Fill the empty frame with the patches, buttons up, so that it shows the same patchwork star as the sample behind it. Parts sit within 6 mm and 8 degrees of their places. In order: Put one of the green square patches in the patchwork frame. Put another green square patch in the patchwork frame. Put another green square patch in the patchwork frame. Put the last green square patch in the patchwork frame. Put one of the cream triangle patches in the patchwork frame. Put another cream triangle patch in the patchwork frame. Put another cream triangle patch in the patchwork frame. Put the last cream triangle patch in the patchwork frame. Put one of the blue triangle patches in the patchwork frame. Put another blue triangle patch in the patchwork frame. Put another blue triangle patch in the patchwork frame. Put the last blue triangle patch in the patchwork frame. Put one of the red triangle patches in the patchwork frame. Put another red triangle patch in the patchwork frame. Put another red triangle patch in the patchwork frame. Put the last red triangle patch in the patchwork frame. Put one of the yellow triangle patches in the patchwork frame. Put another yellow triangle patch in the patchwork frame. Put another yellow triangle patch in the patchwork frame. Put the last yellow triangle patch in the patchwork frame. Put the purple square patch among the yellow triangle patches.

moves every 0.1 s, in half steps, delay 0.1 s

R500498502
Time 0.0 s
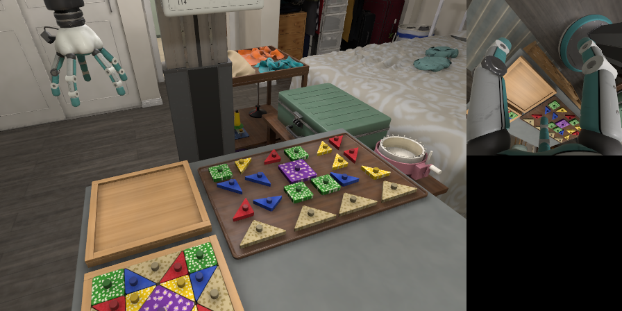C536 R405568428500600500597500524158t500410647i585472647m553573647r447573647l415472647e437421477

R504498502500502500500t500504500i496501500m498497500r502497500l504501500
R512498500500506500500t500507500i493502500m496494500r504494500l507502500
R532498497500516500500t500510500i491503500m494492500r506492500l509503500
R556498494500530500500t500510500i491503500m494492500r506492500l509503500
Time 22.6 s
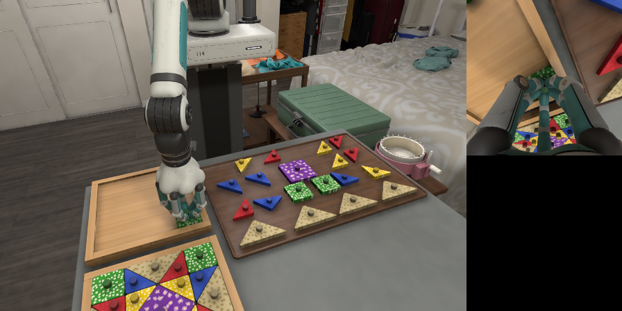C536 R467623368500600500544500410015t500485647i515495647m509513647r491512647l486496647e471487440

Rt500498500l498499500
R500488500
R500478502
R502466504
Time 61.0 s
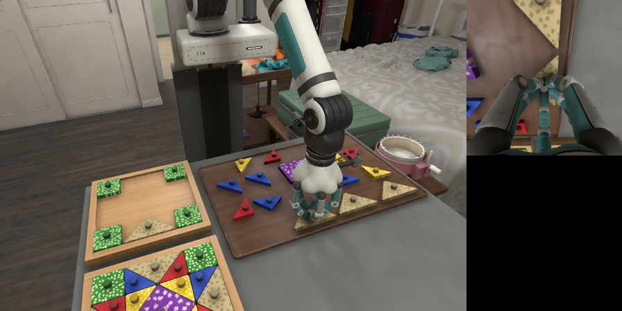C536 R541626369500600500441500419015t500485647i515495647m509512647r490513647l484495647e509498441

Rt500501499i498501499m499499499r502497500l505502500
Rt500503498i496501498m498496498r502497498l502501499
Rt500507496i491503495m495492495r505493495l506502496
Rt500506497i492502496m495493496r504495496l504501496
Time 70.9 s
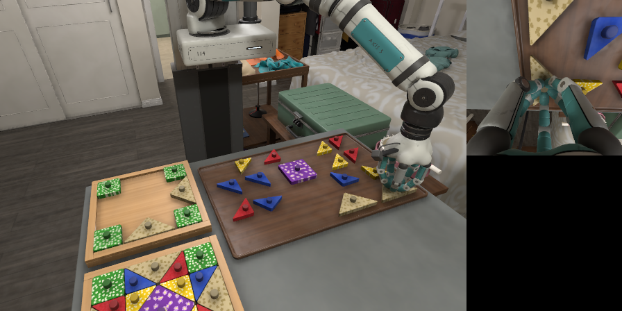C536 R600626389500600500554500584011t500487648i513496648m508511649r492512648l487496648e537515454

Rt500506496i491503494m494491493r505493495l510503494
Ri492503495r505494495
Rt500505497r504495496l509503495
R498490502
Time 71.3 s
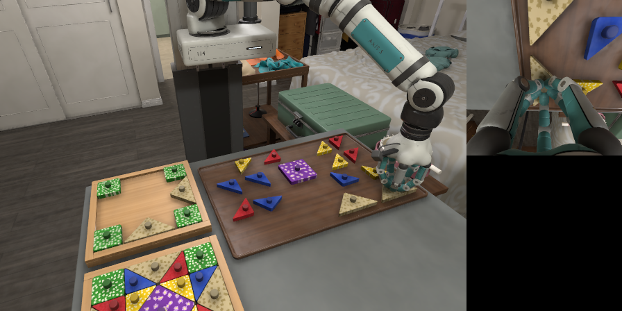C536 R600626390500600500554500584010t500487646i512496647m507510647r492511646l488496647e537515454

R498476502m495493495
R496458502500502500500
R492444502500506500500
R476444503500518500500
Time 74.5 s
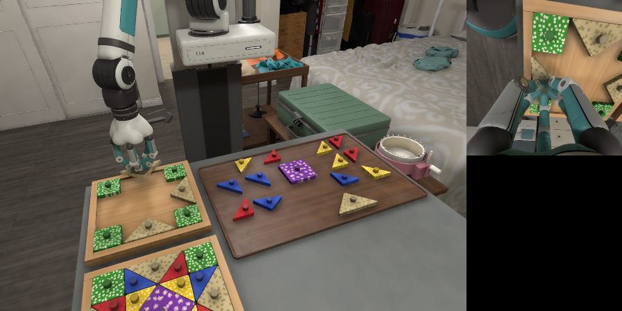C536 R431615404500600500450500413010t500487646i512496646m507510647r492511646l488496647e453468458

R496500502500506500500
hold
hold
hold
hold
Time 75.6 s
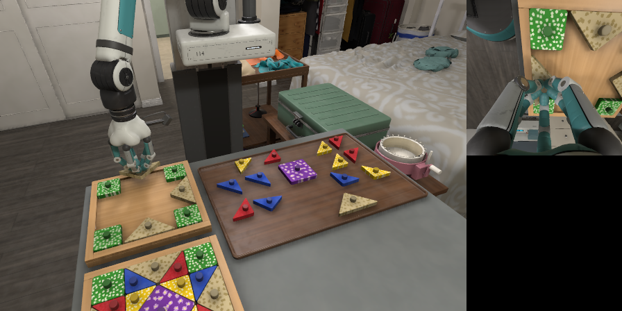C536 R431615404500600500446500416010t500487646i512496646m507510647r492511646l488496647e452468457

R500508502
R498516502i494502497m496494497l509503495
R498522502
R500522502
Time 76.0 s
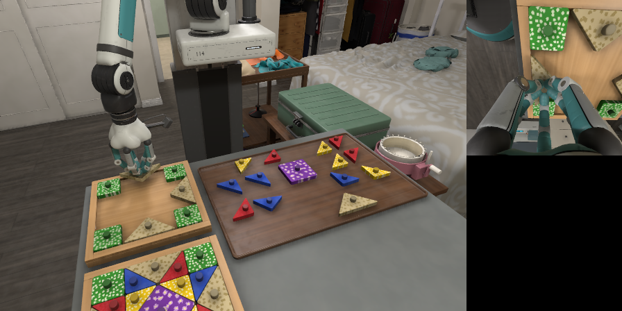C536 R431619404500600500446500416010t500487646i512496646m508510647r492511646l488496647e451471456

R500520506
R500514508t500504498i495502497m496495497r502496497l506502496
R500508506t500501499i498501499m499498499r501499499l502501499
R500504504t500499500i501500500m500501500r500501500l499500500
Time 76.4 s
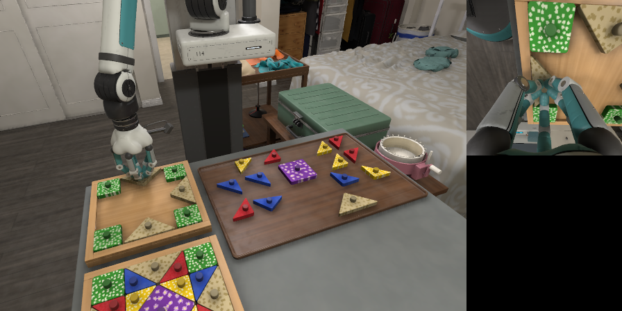C536 R430622405500600500446500416010t500487646i512496646m508510647r492511646l488496647e450472454

Rm501501500
Rt500499500r499501500l499500500
Rt500499500i501499500m501501500
Rt500497500i503499500m502503500r498502500l497499500
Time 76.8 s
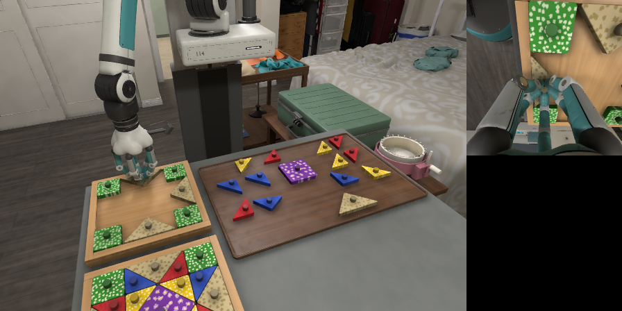C536 R430623405500600500446500416013t500486646i513496647m509511647r492512646l487496647e450473454

hold
Rr499501500
R500496502m501502499l498499500
R500488502t500499500i501500500
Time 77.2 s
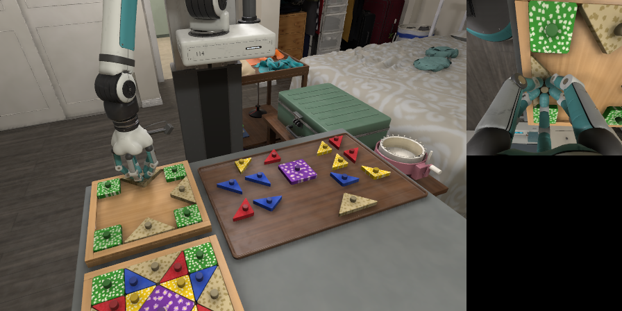C536 R430623405500600500446500416018t500483646i516495647m510514647r490514646l484495647e450473454

R500478502
R504468500r499501501
R510460498t500498500i502499500m501501500r498502501l498499500
R532464495t500497500i503499500m502502500r498503500l497499500
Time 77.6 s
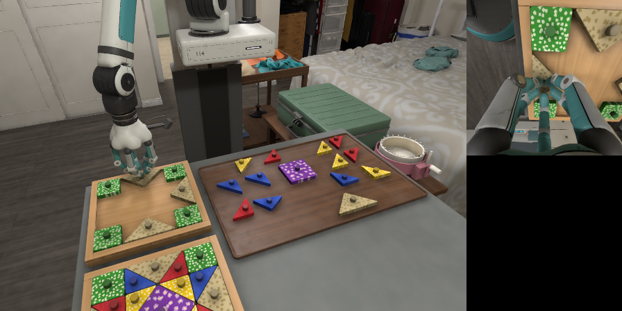C536 R431617405500600500446500416020t500482646i517495647m511515646r490514646l483495647e451470456

R556474492i503499500l497499500
R585486487
R607494482
R619498478
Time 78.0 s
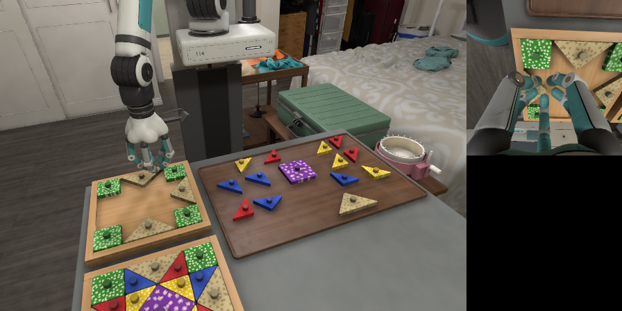C536 R449613401500600500446500416025t500479646i520494647m513517646r488517646l480494647e462466457

R621498480
R621498480
R621498478
R621498478
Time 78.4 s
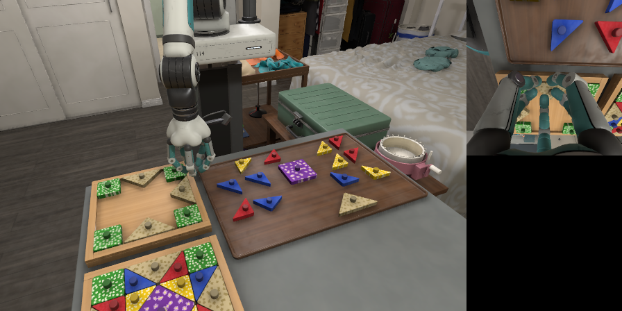C536 R472613397500600500446500416025t500479646i520494647m513517646r488517646l480493647e472466455

R621498478
R621498478
R621498478
R621500480
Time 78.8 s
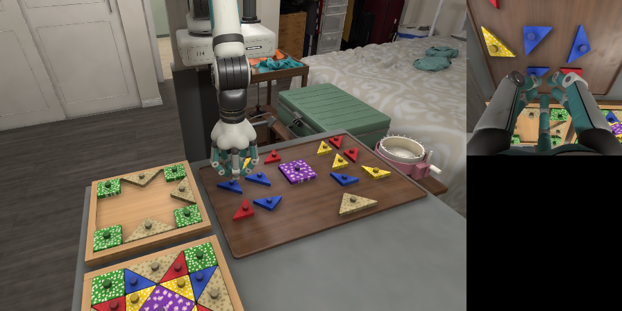C536 R503613392499600500446500416026t500479646i520494647m513517646r488517646l480493647e490470453

R621498478
R621498478
R621498478
R619498478
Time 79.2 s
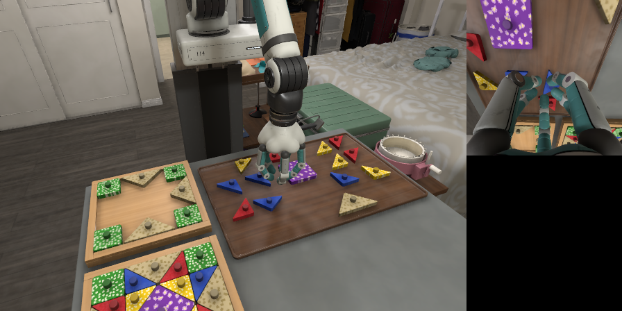C536 R530613387500600500446500416026t500479646i520494647m513517646r488517646l480493647e503476452

R619498478
R619498478
R615498480
R599498483
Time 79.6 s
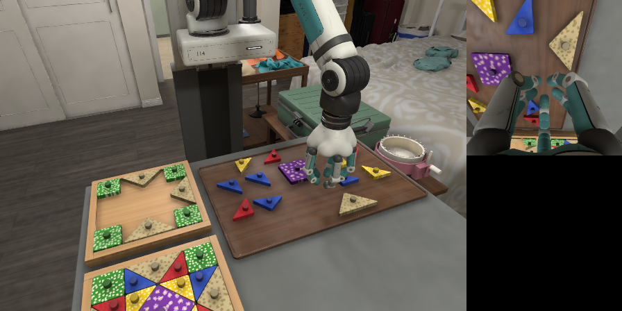C536 R554613382500600500446500416026t500479646i520494647m513517646r488517646l480493647e513484451

R577500487
R546500492
R522498497
R508496500
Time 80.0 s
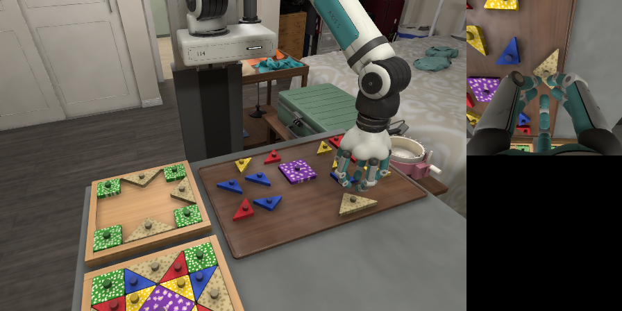C536 R569614380500600500446500416026t500479646i520494647m513517646r488517646l480493647e521493450

R500498500
hold
hold
hold
hold
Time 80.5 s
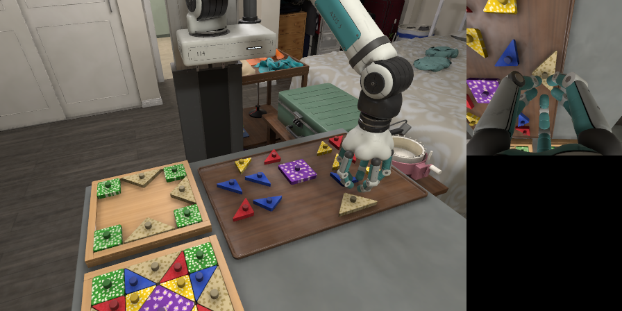C536 R569613379500600500446500416026t500479646i520494647m513517646r488517646l480493647e521494450

R496496502
R494496502
hold
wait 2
R500512500
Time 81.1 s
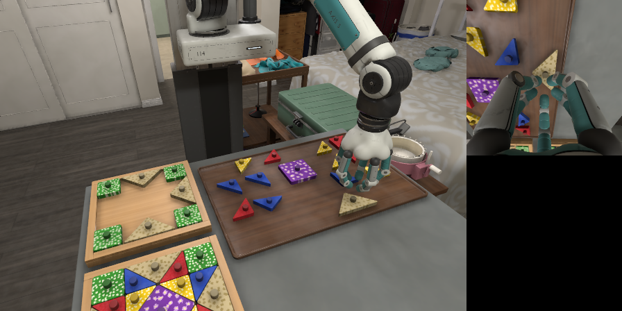C536 R569613379500600500446500416026t500479646i520494647m513517646r488517646l480493647e521493450

R500528500
R498540500
R498540500
R498536502
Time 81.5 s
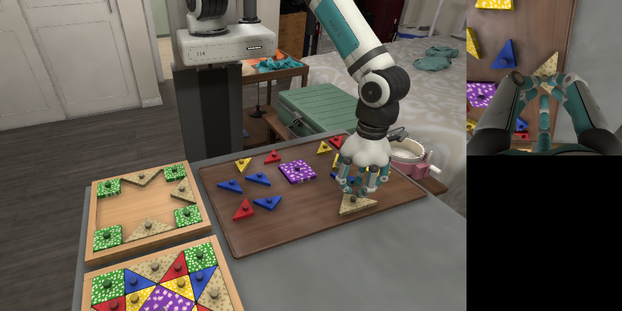C536 R569619379500600500446500416026t500479646i520494647m513517646r488517646l480493647e522497449

R498526502t500501500i498501500m499499500r500499500l502501500
R498514502t500504500i495502500m497497500r502497500l505502500
R498506500l505502500
Rt500504500i495501499m497496500r502497500l506502499
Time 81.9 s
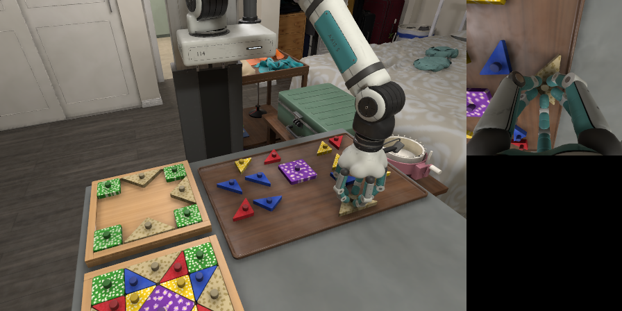C536 R569625379500600500446500416024t500481646i518494647m512516647r488516646l482494647e523502447

Rt500504500i495501499m497496500r502497500l506502499
R498496502t500504500i495501500m497496500r502497500l505502500
Rt500504500i498501500m497496500r503497500l501500500
Rt500499500i501500499m497495499r503496500l500499499
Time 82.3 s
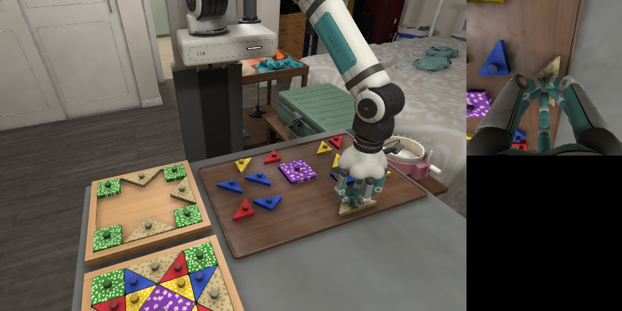C536 R569626379500600500446500416014t500485647i514496647m509512647r491513646l487496647e523502447

Rt500499500i501499499m500499499
R498496502t500502499i497501499m498497498r501499499l504501499
R498484502t500507497i491503497m495495496r503497497l508503496
R498468502i492502497m496495497r502498497l507503497
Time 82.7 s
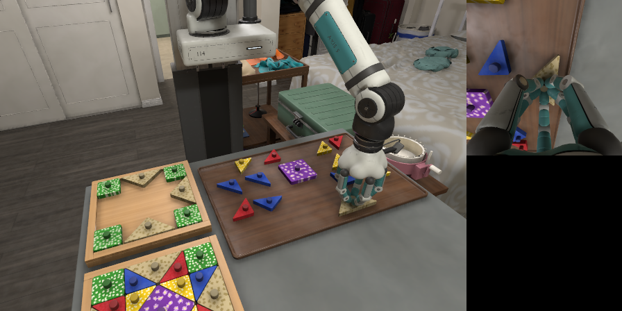C536 R569626379500600500446500416011t500485647i515495647m508510647r492510647l487495647e523502447

R494452502500502500500t500505498m496495497r502497498
R486444502500506500500m496494497l506501497
R464448499500516500500r503496498
R436462500500528500500
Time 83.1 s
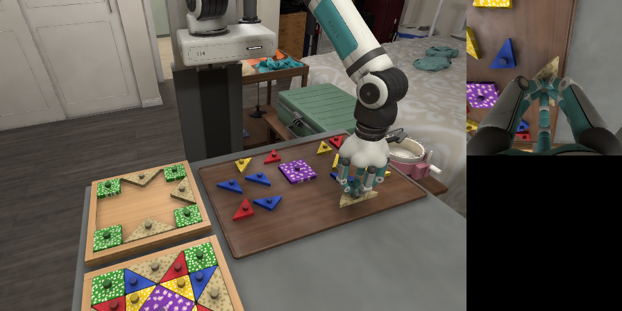C536 R568617379500600500444500417010t500487647i513496647m507511647r492511646l488497647e521495449

R404478499500534500500
R380492498500536500500
R368498497500536502500
R364498497500536502500
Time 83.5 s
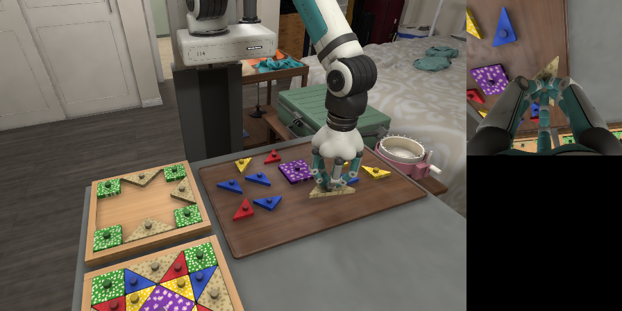C536 R549612378500600500426500433010t500487647i513496647m507510647r492511646l488496647e511485449

R364498499500536500500t500505497i492501496m496494496r503495497l507502497
R364498499500536500500
R364498497500536502500
R364498497500536502500i493501496m497495497r503496497l506502497
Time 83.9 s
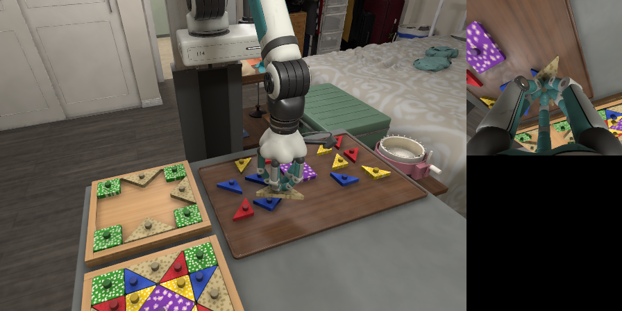C536 R519612378500600500410500456010t500487647i512496647m507510647r492510646l488496647e497478448

R364498499500536500500i492501496m496495497
R364498499500536500500t500504498i493501496m497496497l505502497
R362496497500536502500m497495497l506502497
R364498497500536502500t500505498i492501496
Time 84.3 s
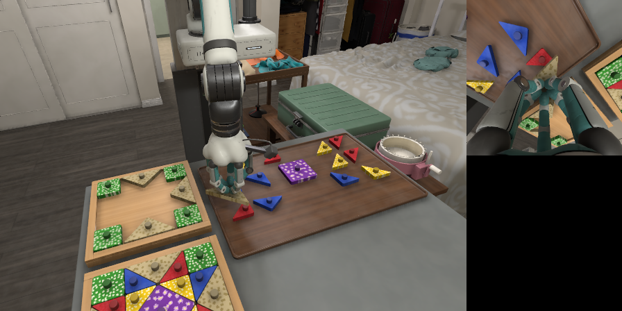C536 R489612377500600500402500482010t500487646i512496647m507510647r492510646l488497647e482475447

R364498499500536500500t500504498i493500497m497496497r503497498l505502497
R364500499500536500500t500505498i492501496m496495497r503496498l506502497
R364498497500536502500t500504498i493500497m497496498r502497498l505501497
R366498497500536502500i493500496m497495497r503496497
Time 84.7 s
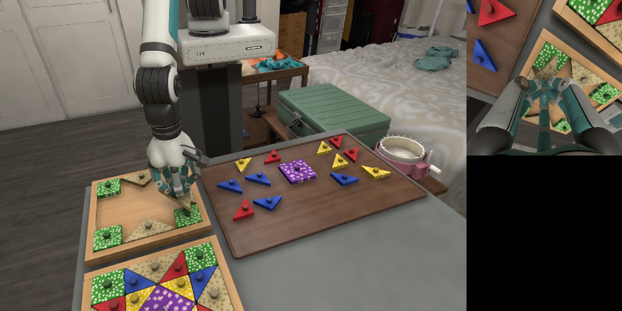C536 R459612376501600500401501510010t500487647i512496647m507510647r492511646l488497647e467476447

R368502499500538502500
R372506500500536502500t500505497i492501496m496495497r503495497l506502497
R388510498500534502500
R410512499500534500500t500506497i491501495l507502496
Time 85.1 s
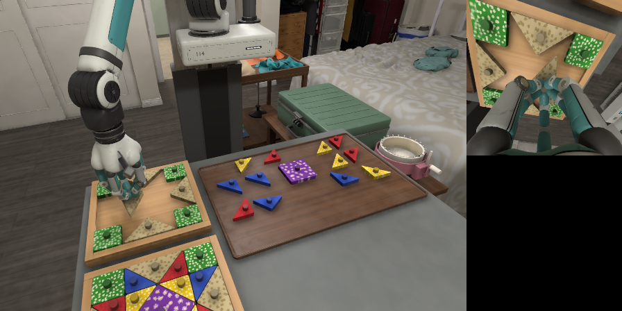C536 R427613375500600500408500540010t500487647i512496646m507510647r492510646l488497647e450483446

R446510500500524500500m496494496r504495497
R474506501500514502500t500504498i493501497m497496498r502497498l505502498
hold
R500500502
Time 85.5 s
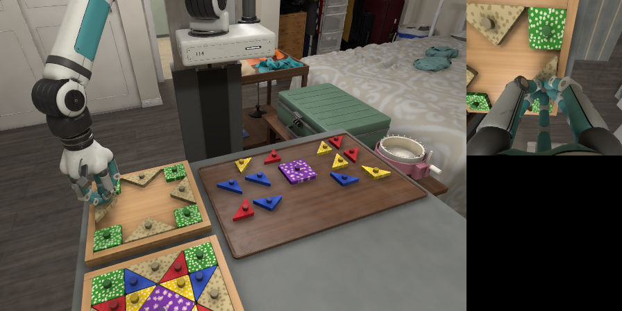C536 R416615375500600501416500555010t500487647i512496647m507510647r492511646l488497647e446486446

Rm497496497r503496498
hold
hold
hold
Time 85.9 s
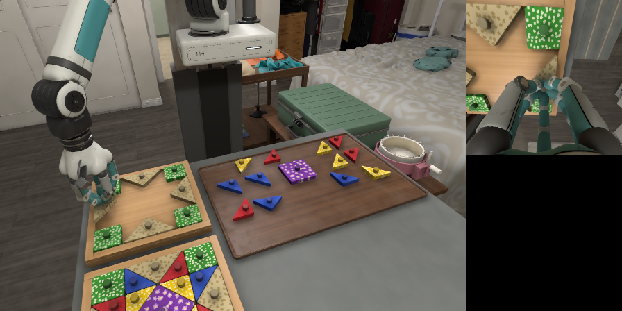C536 R416616375500600501416499554010t500487647i512496647m507510647r492511646l488497647e446486446

R502496502
R504496502
R504498502
hold
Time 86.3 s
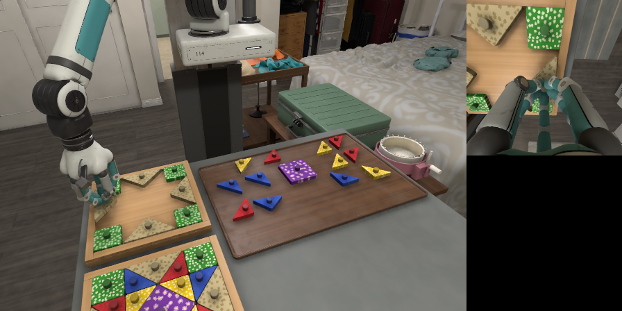C536 R416615375500600501416499554010t500487647i512496647m507510647r492511646l488497647e446486446

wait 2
R500506502
R500516502498502500500
R500522502
R500522502
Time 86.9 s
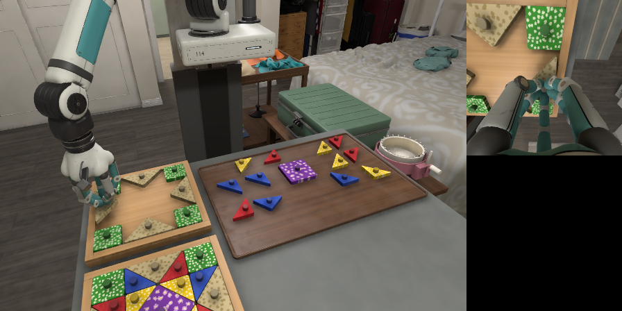C536 R416618375500600500417500555010t500487647i512496647m507510647r492511646l488497647e446488445

R498518502
R496512500t500503498i495501497m498497498r502497498l504501497
R496506500t500501499i498500499m499499499r501499499l502500499
R498502500t500499500i501500500m500501500r500501500l499500500
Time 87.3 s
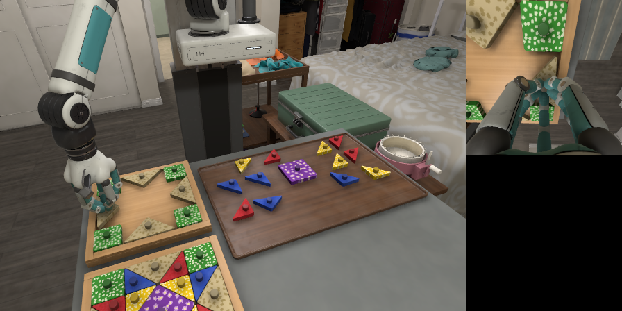C536 R416622374500600500417500555010t500487646i512496647m507511647r492511646l488497647e445491444

R500500502
Rt500499500i501499500m501501500r499501500l499500500
Rt500499500i501499500r499501500l499500500
Rt500497500i503499500m502502500r498503500l497499500
Rt500497500i503499500m502503500l496499500
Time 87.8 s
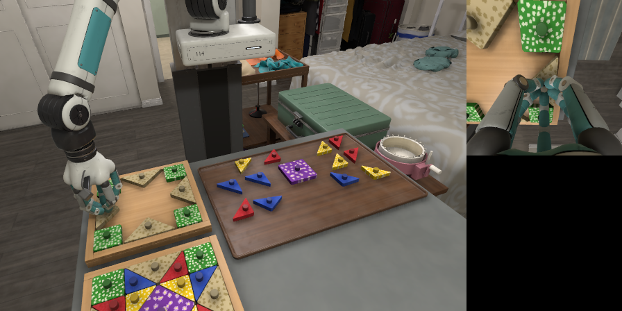C536 R415623374500600500417500555014t500485647i514496647m508512647r491512646l486496647e445491444

Rt500498500i503499500m502503500
Rl498499500
R500488502
R502478502
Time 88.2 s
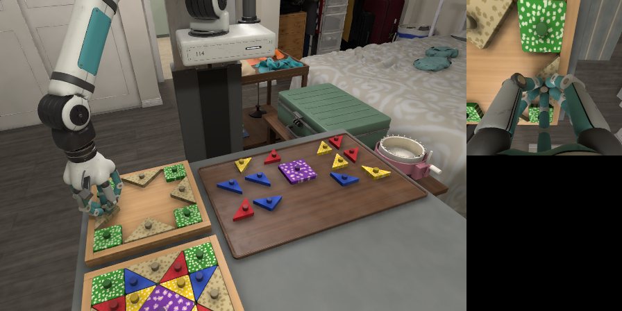C536 R415623374500600500417500555019t500482647i517495647m510515647r490514646l483495647e445491444

R504466502
R510460504t500499500i501500500m501501500r499501500l499499500
R530464511500498500500t500497500i503499500m502502500r498503500l497499500
R553472518
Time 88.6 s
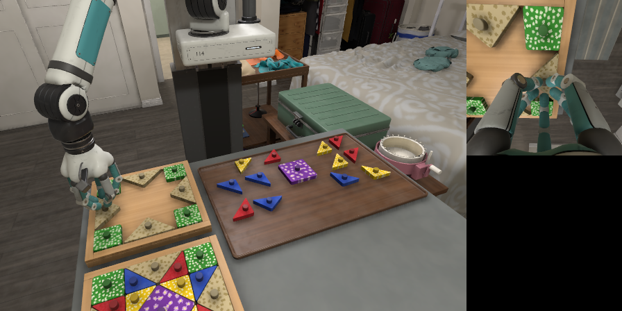C536 R417615375500600500417500555021t500482647i518494647m511515647r489515646l482495647e447484447

R579484527
R599494531
R609498536
R613498536
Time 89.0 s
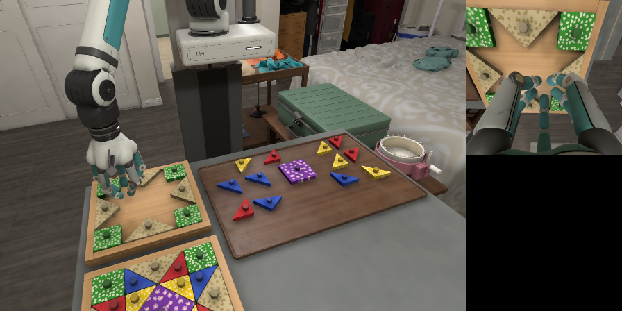C536 R435613381499600500416500554026t500479647i520494647m512517647r488517646l480494647e457476449

R613498538500498498500
R613498538
R613498536
R613498536
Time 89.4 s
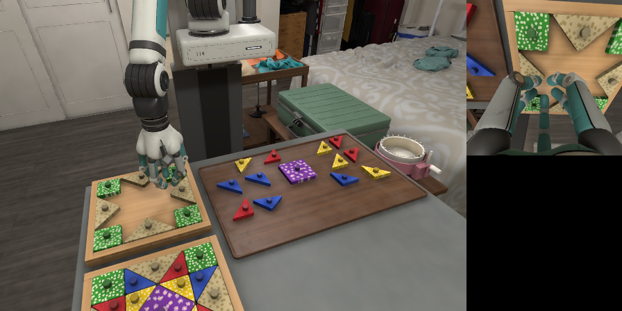C536 R460613389500600499416500554026t500479647i520494647m512517647r488517646l480494647e470469452

R611498536
R607500536502498500500
R591500531
R573500525
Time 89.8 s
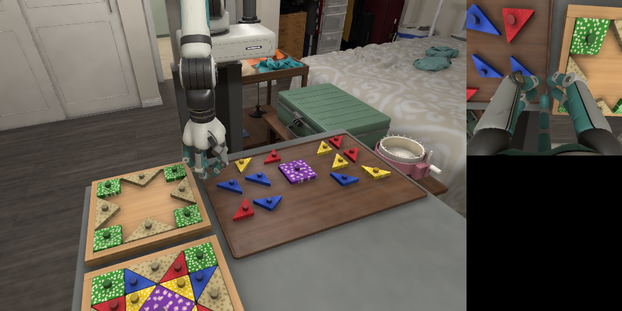C536 R482613395499600500415499553026t500479647i520494647m512517647r488517646l480494647e479467454

R545500516
R522500509
hold
hold
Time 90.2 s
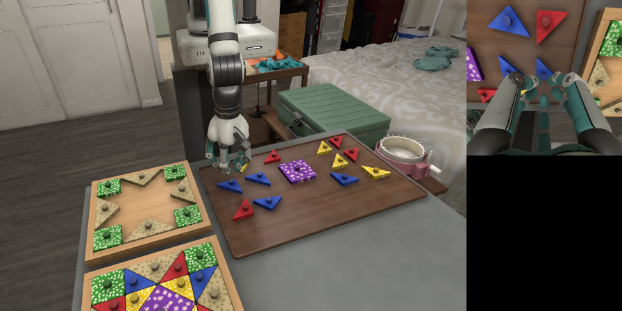C536 R493613399499600500415499553026t500479647i520494647m512517647r488517646l480494647e485466456

hold
hold
hold
R496498500
hold
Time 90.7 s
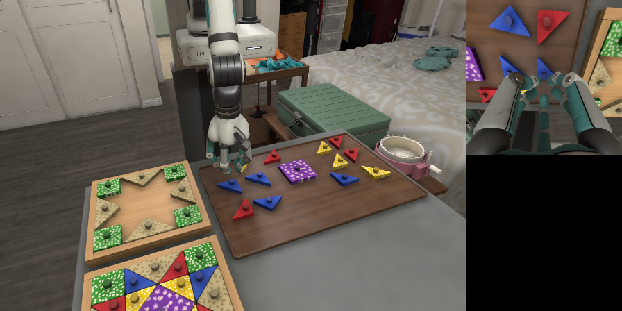C536 R493613399499600500415499553026t500479647i520494647m512517647r488517646l480494647e485466456

hold
hold
R500514502
R500530502
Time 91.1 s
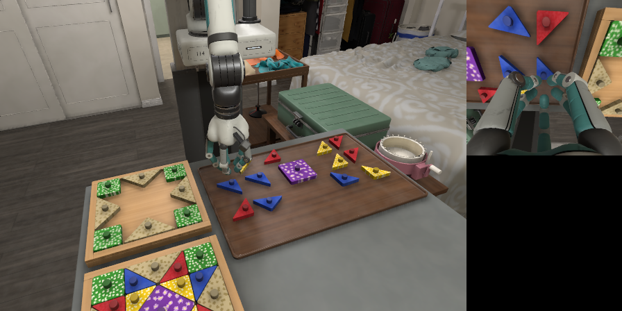C536 R493614399500600500415499553026t500479647i520494647m512517647r488517646l480494647e485466456

R500540500
R498540500
R498536502
R498526502498500498500t500502500i498501500m498498500r501499500l503500500
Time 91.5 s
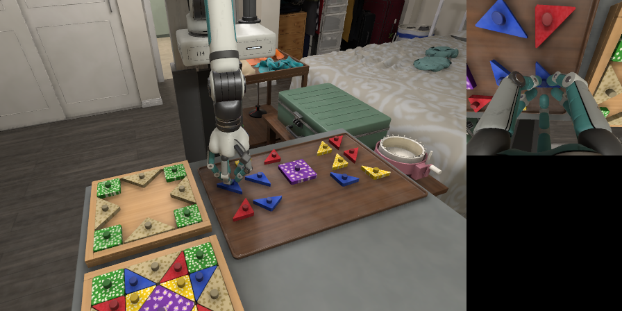C536 R493623399499600501415499553026t500479647i520494647m512517647r488517646l480494647e486473450

R500516502t500505500i495502500m496495500r503496500l506501500
R498508502t500505500i495502500
Rt500505500i494502500m496495500r503496500l506502500
Rt500505500i494502499m496494499r503496500l506502499
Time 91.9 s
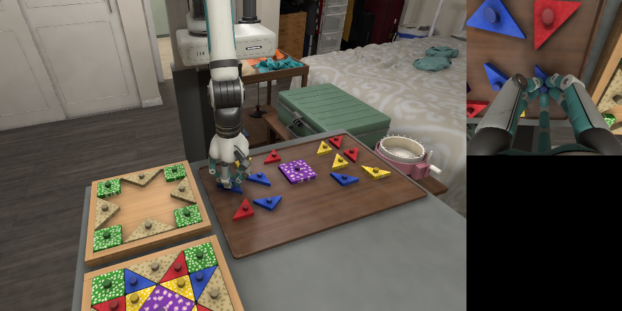C536 R493626399500600500415500553016t500484647i515495647m509512647r490514647l485495647e486474448

Rt500505500i494502499m496495499r503496500l506502499
Rt500501500i494502500m499498499r503495500l502501499
Rt500502499i498500499m498497498r501498499l503501498
Rt500506497i494502496m495493496r503495497l508503496
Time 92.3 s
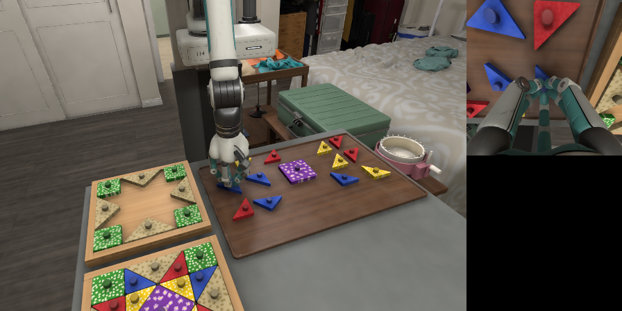C536 R493626399500600500415500553012t500486648i512496648m508511648r492511648l486495648e486474449

R500496502t500508496i491503494m494491494r505493494l511504494
R500484502
R498470502
R496454500r505494496l510503495
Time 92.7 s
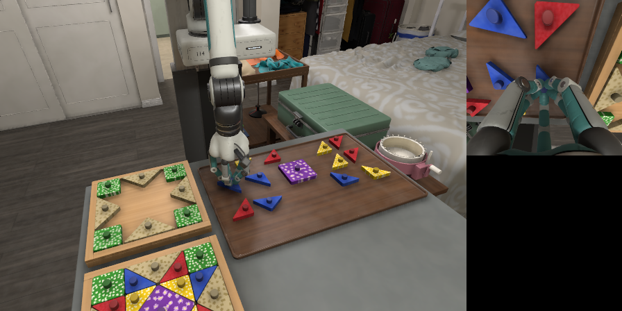C536 R493623399500600500415500553009t500487647i512497647m507510647r492511646l488496647e486472450

R492444496m495492495
R477450485
R459462473
R439480456
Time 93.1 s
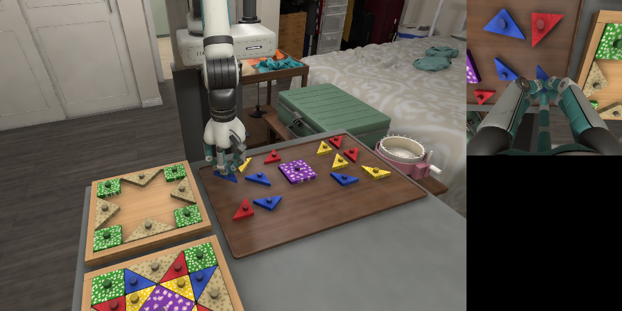C536 R490613396500600500415500553009t500487647i512497647m507510647r492511646l488496647e484467454

R426492443
R418498437
R414500437
R414502437
